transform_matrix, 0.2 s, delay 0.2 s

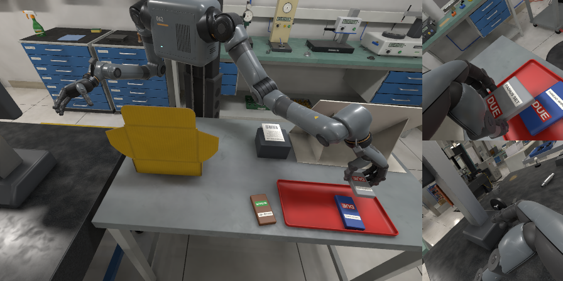R 539 -206 160, 62 68 -39, 74 -67 -1, 96, tips 17 -13 122, 29 104 124, 6 107 125, -18 107 122. L 300 823 92, 8 2 -100, 30 -95 0, 48, tips 17 -13 124, 26 -78 125, 6 -77 125, -15 -76 121. Base. Camera 871 579 584, -67 -34 -66, -48 88 3
right matrix: 0.266 0.741 0.616 0.539 0.286 -0.671 0.684 -0.206 0.920 -0.006 -0.391 0.160; gripper: 0.096; thumb: 0.017 -0.013 0.122; index: 0.029 0.104 0.124; middle: 0.006 0.107 0.125; ring: -0.018 0.107 0.122
left matrix: 0.950 0.304 0.079 0.300 0.303 -0.953 0.023 0.823 0.082 0.002 -0.997 0.092; gripper: 0.048; thumb: 0.017 -0.013 0.124; index: 0.026 -0.078 0.125; middle: 0.006 -0.077 0.125; ring: -0.015 -0.076 0.121
base: 0.000 0.000 0.000

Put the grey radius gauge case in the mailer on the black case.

right matrix: 0.266 0.741 0.616 0.539 0.287 -0.671 0.684 -0.205 0.920 -0.006 -0.391 0.160; index: 0.029 0.106 0.124; ring: -0.018 0.107 0.121
left matrix: 0.954 0.287 0.081 0.300 0.287 -0.958 0.014 0.816 0.082 0.010 -0.997 0.092; gripper: 0.034; thumb: 0.019 -0.041 0.118; index: 0.025 -0.063 0.122; middle: 0.006 -0.068 0.123; ring: -0.015 -0.073 0.120
